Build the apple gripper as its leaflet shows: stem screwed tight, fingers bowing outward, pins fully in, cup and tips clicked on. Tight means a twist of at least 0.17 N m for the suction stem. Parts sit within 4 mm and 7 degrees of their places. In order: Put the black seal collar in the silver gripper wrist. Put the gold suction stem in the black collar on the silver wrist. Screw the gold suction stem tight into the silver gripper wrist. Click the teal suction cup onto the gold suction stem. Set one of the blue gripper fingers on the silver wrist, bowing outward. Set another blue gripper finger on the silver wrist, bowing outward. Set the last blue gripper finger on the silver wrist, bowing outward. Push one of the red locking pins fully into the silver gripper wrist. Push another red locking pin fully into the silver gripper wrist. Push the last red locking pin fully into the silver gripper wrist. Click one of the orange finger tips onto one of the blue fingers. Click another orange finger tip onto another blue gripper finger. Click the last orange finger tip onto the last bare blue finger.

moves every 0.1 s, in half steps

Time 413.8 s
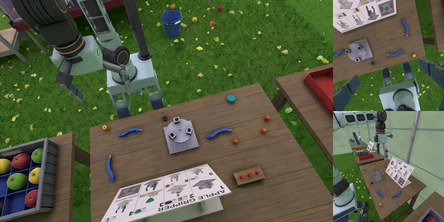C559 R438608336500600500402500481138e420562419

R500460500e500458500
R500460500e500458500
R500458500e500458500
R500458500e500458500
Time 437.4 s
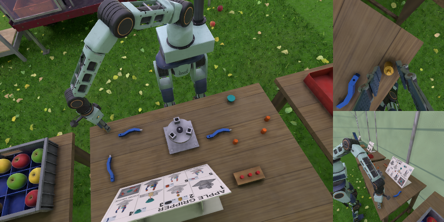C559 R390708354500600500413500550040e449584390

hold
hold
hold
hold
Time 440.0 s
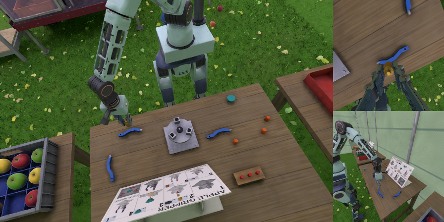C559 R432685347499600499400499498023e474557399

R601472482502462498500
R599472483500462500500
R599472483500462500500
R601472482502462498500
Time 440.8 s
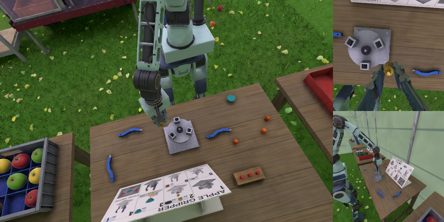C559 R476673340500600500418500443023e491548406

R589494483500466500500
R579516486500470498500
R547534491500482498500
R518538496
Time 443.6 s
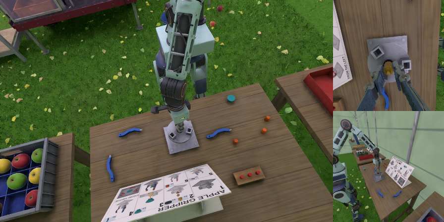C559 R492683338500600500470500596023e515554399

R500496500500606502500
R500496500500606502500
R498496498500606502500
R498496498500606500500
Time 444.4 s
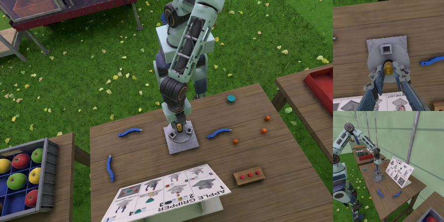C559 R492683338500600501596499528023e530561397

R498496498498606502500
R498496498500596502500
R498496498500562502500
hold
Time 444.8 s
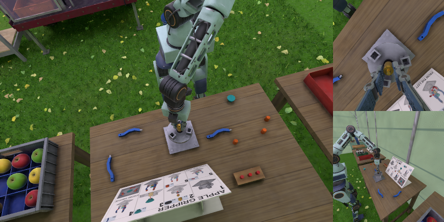C559 R492683338501600501593500463023e537565396

hold
hold
R498496498500500502515
R498496498500500500512
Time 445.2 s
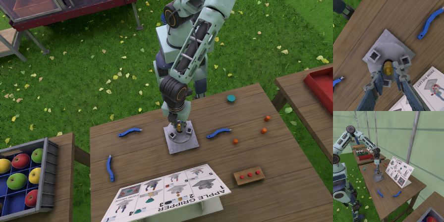C559 R492683338500600501592500462025e537566396

R498500502500498500500
hold
R500502502500476500500
R502500500500436500500
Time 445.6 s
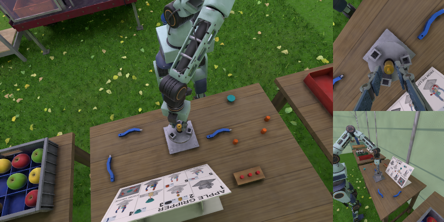C559 R492682338500600501595500469035e536565396

R500500500500406500500
R500500500500396500500
R502502502500396500500
R502502502500396500500
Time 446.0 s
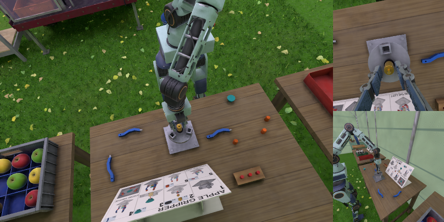C559 R492683338499600501591500541035e529560398

R500500500500396500500
R500500500500396500500e470486505
R500500500502396500500
R500498500500394500500
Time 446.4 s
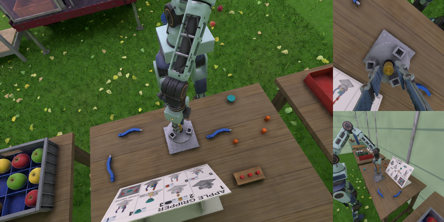C559 R492683338499600500535500594035e522557399

R498498500500394500500
R500500500500394500500
R500500500502396500500
R500500500502396498500
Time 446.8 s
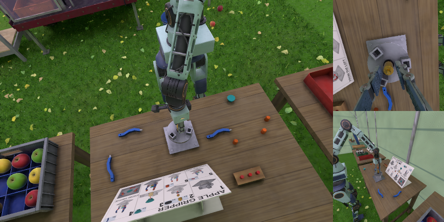C559 R492683338499600499458500591035e514553400

R500500500500396498500
R500500500500394500500
R500500500500396500500
R500500500500396500500
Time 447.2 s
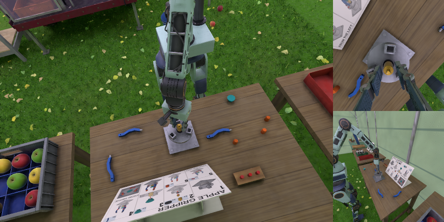C559 R492683338499600499406500534035e506552400

R500500500502396498500
R500498500502396498500
R500500498500396500500
R500500500500394500500
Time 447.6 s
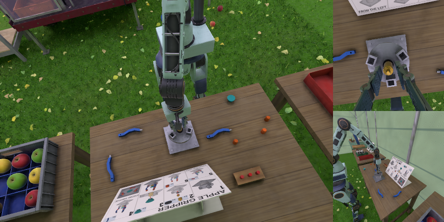C559 R492683338500600499409500458035e499551401

R500500500500396500500
R500500500500398498500
R500500500500396498500
R500500500500396500500
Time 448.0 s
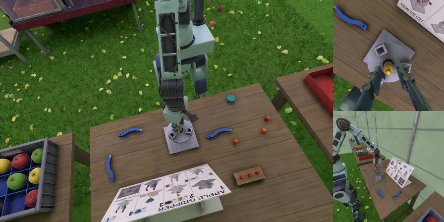C559 R492683338501600500465500406035e492551401

R500500500500394500500
R500500500500396500500
R498500500500396498500
R500500500500396498500e474504498
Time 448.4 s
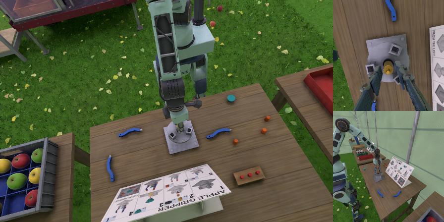C559 R492682338500600500534500406035e485552401

R500500500500396500500
R502500498500394500500
R500500498500420500500
R498500500500462500500
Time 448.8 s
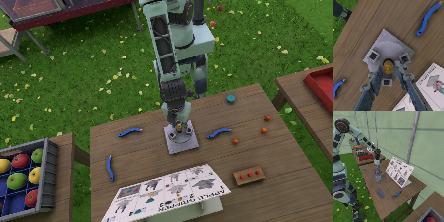C559 R492682337500600501592500460035e480553401

hold
hold
hold
R502500502
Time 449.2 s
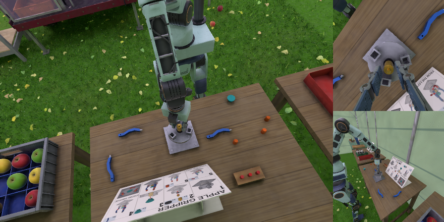C559 R492682338500600501593500464035e480554401

R502500504500500500465
R502500502
hold
hold
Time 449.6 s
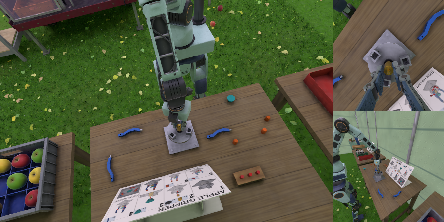C559 R492682338500600501593501464023e480553401

R500502500500508500500
R500502500500544500500
R500502500500584500500
R500502500500600500500
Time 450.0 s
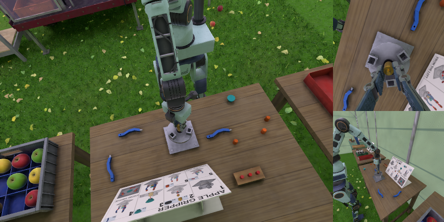C559 R492682338500600501571500430023e482553401

R500502500500604500500
R500502502500606500500
R500502502500606500500
R500502502502604502500
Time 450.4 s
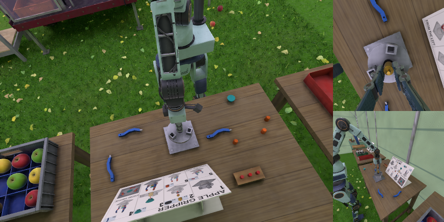C559 R492682338501600500500500400023e489552401

R500502502502604502500
R500502502500606502500
R500502504502606500500
R500502504502606500500
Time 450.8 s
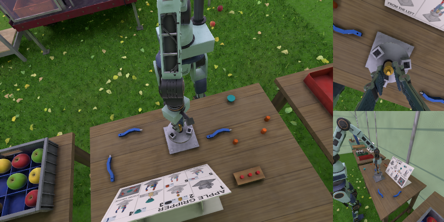C559 R492683338501600499429500430023e495551401

R500502504502606500500
R500502504502602500500
R502502504502602502500
R502502504502604500500
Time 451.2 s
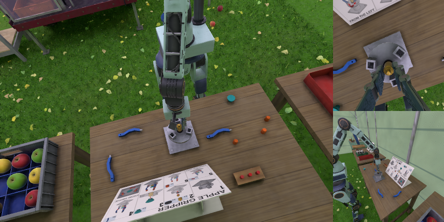C559 R492683338500600499400500501023e502551401

R502502504502604500500
R502502504502604500500
R503502506502606500500
R502502504502602500500
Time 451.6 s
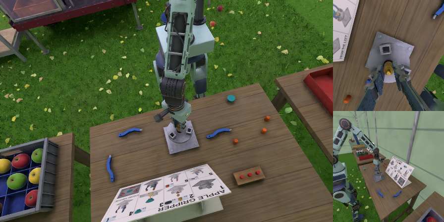C559 R492683338500600499423501564023e509552400

R504502504502604500500
R504502504502604500500
R504502504502602500500e544514496
R504502504502604500500
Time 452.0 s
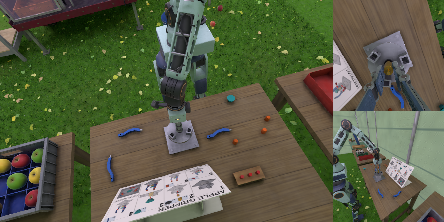C559 R492683338500600499501501600023e517554399

R504502504502604500500
R504502504502604500500
R504502504502604500500
R504502504502604500500
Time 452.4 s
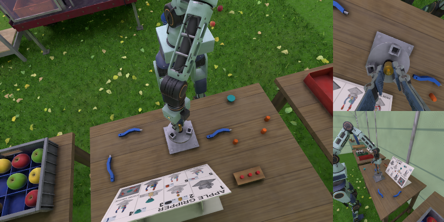C559 R492683338500600500565501576023e525558398

R504502504502602500500
R504502502502606500500
R504502502502606500500
R504502502502602500500
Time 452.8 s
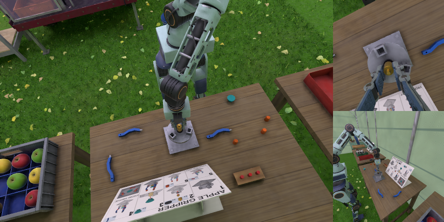C559 R492683338500600500600500499023e533562397

R504502502502596500500
R504502502500562500500
R502502502500522500500
hold
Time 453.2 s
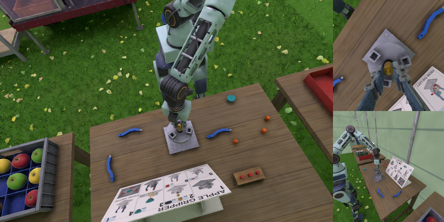C559 R493683338500600500592500462023e538565397

hold
R502502502502498500515
R502502502502498500512
hold
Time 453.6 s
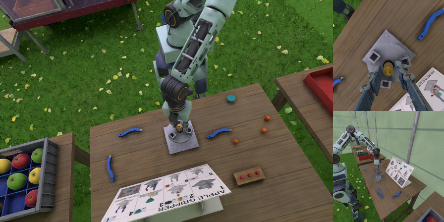C559 R493683339500600501593500463035e538566397

R500500500500500500500
R500500500500478500500
R500500500500434500500
R498500498500404500500
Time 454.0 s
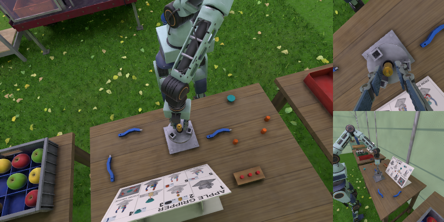C559 R493683339500600501600500493035e536564397

R496500498500396500500
R498500498500396498500
R500498500500394498500
R498498498500396500500
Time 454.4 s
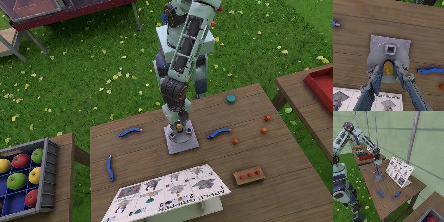C559 R492683338500600500575500566035e527559398

R500500500500398500500
R500500500500396500500
R500500500500396500500
R500500500500394498500e468488503
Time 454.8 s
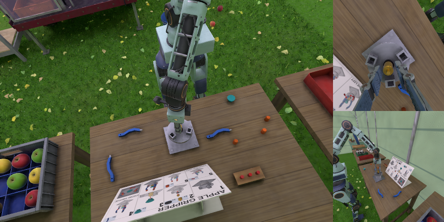C559 R492683338499600500516500599035e519555399

R500500500500396498500
R500500500500396500500
R500498500500396500500
R500500500500398500500
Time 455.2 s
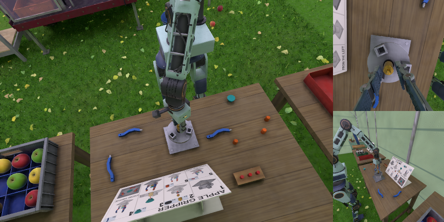C559 R492683338500600499441501581035e512553400

R500500500500396500500
R500500500500396498500
R500500500502394498500
R500500500500396500500
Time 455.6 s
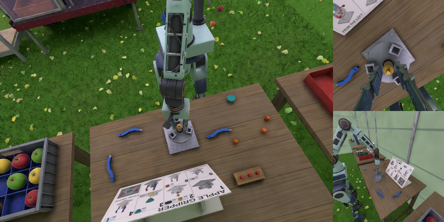C559 R492683338501600499400501505035e504552400

R500500500500396500500
R500500502500396500500
R500500500500396498500
R500500500500398498500
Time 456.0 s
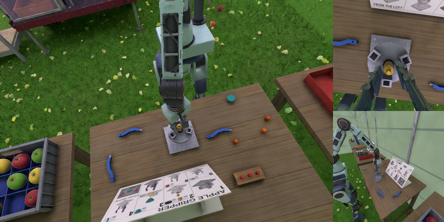C559 R492683338501600500426501433035e497551400

R500500500500396500500
R500500500500396500500
R500500500500396500500
R498500500500396498500
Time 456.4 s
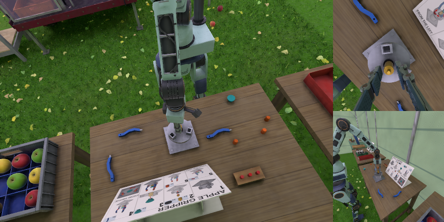C559 R492683338501600500495500400035e491552401

R500500500500396498500
R500500500500396500500
R500500500500398500500
R500500500500398498500
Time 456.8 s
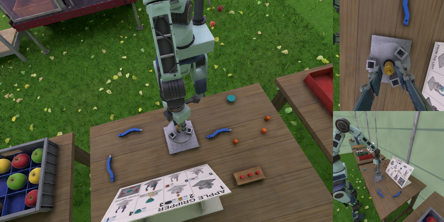C559 R492683338500600501567501426035e484553401

R500500500500396498500e476506502
R500500500500418500500
R502500500500462500500
hold
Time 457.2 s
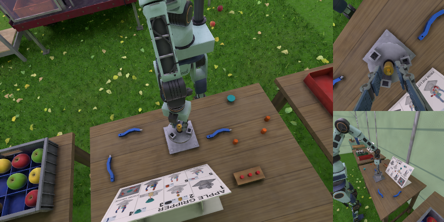C559 R492683338500600501593501464035e480554401

hold
R500500500500500500500
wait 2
R500500500500500500465
hold
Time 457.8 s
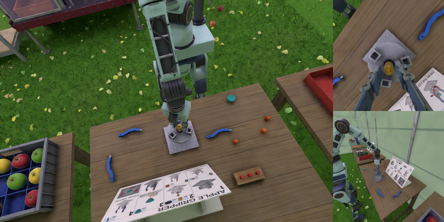C559 R492683338500600501593500464035e480554401

hold
hold
hold
hold
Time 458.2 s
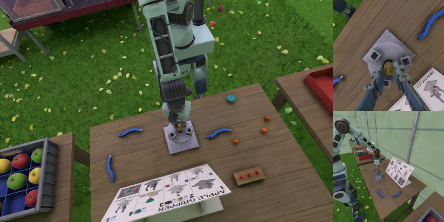C559 R492683338500600501593500464023e480554401

R500500500500524500500
R500500500500566500500
R500500500500596500500
R500500500500602500500
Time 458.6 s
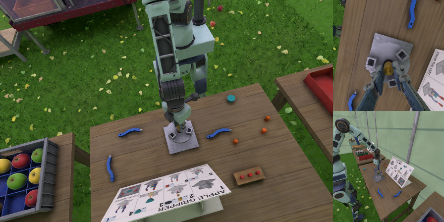C559 R492683338501600501563500422023e483553401

R500500500500604502500
R498500500500604502500
R498500500500604502500
R498500500502602502500
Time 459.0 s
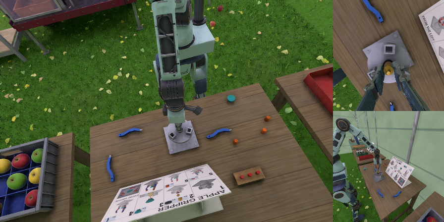C559 R492683338501600500490500401023e490552401

R498500502502604502500
R500500502502604502500
R500500502502604500500
R500500502500604500500
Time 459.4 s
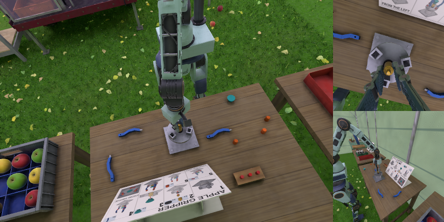C559 R492683338501600499429500430023e496551401

R500500502502604500500
R500500502502606500500
R500500502502604500500
R500500502502604500500
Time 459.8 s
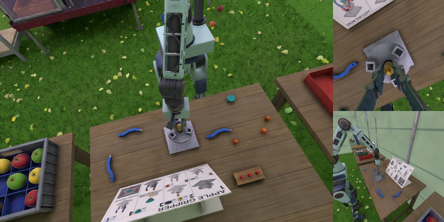C559 R492683338501600499401501510023e503552400

R500500502502606500500
R500500502502604500500
R500500502500604502500
R500500502500606502500
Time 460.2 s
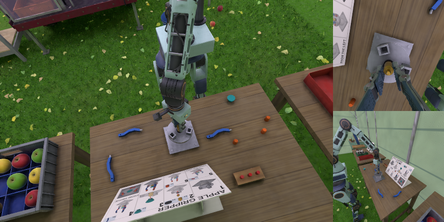C559 R492683338500600498438501578023e510553400

R500500502502604500500
R502500502502604500500
R502500502500604500500
R502498502500604502500
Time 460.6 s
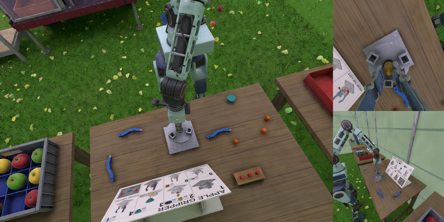C559 R492683338500600499501501600023e517555399

R502498500502606502500e548518493
R502498500500606500500
R502498500500604500500
R502498500500604500500
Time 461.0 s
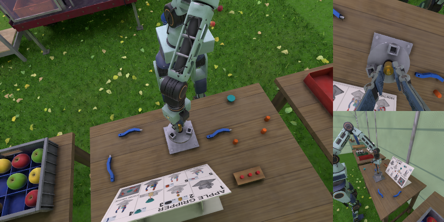C559 R492683338500600500578500562023e526558398

R502498500500604500500
R502498500500604502500
R502498500500602502500
R500498500500606500500
